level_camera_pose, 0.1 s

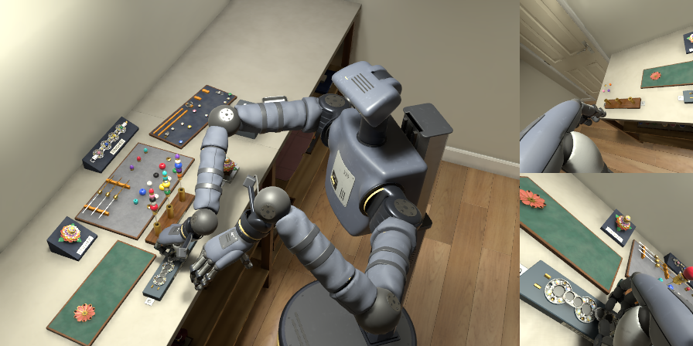R -248 1389 1083, -3 100 1, -93 -3 37, 6, tips 17 31 107, 18 60 108, 7 44 65, -10 42 58, -22 41 52. L -73 1046 782, 0 100 0, 96 0 28, 96, tips 15 12 123, 21 -106 124, 4 -106 125, -13 -107 122, -28 -104 102. Base. Camera 1420, 1 69 72, 100 -1 0
R438847521497600501407497537006t500500500i500500500m500500500r500500500l500500500 L482762445500600500596500528096t500500500i500500500m500500500r500500500l500500500 B500500500

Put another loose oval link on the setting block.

R438849521497600501407497537000t499503498i501495497l501499501 L482762446
